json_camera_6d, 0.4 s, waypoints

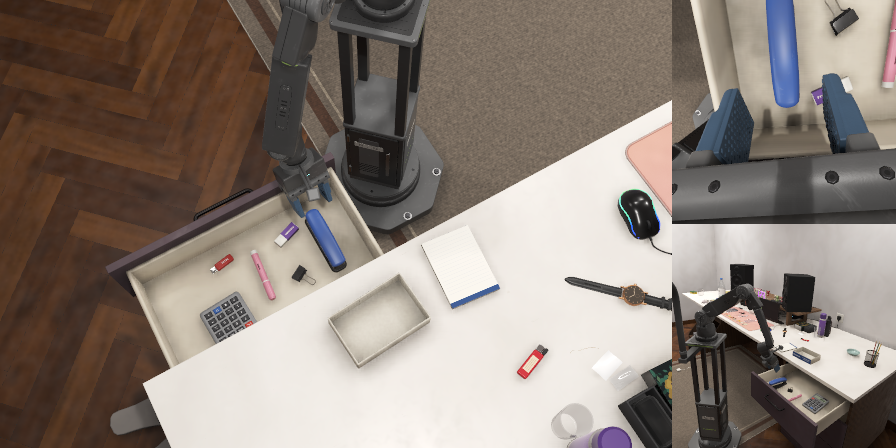R -51 -48 1619, 25 71 66, -84 50 -21, 56. Camera 2258, -5 -36 -93
{"arm": {"position": [-0.051, -0.048, 1.619], "rotation": [0.476, 0.502, -0.722, -0.842, 0.496, -0.210], "gripper": 0.056}}

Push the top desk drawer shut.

{"arm": {"position": [-0.120, -0.155, 1.666], "rotation": [0.334, 0.529, -0.780, -0.910, 0.396, -0.121], "gripper": 0.056}}
